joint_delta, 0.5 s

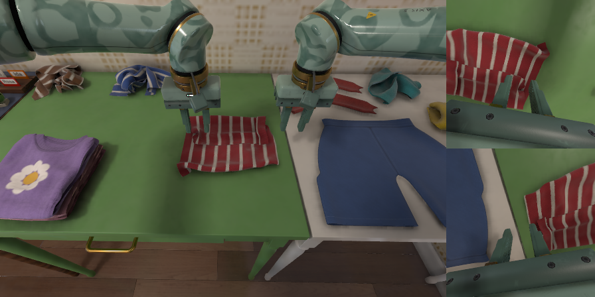R joints 119 32 -110 91 -105 95 -151, 561 -167 901, -1 0 -100, 4 100 -1, 32. L joints 119 17 -109 86 -102 92 -141, 552 61 905, 1 0 -100, -3 100 0, 31. Torso joints 219. Base. Head 0 50. Camera 197 0 1247, 64 0 -77, 0 -100 0

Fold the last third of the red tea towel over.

R500500500499500500499500 L500499499497501501494500 B510492499
